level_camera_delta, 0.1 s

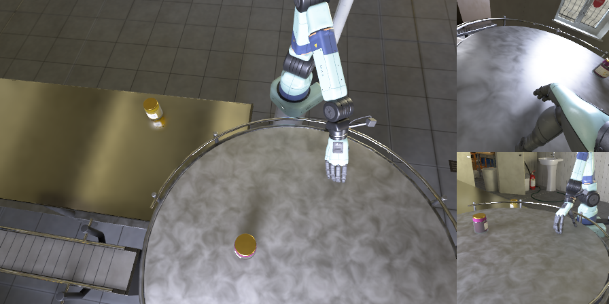R 378 1035 428, 31 95 -5, -22 2 -97, 96, tips 15 -13 123, 21 106 124, 4 105 126, -11 105 122, -28 104 102. Camera 1223, -4 90 43, 100 5 0

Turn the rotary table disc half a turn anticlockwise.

R444511526505514499500t500500500i500500500m497507499r496495502l500500500
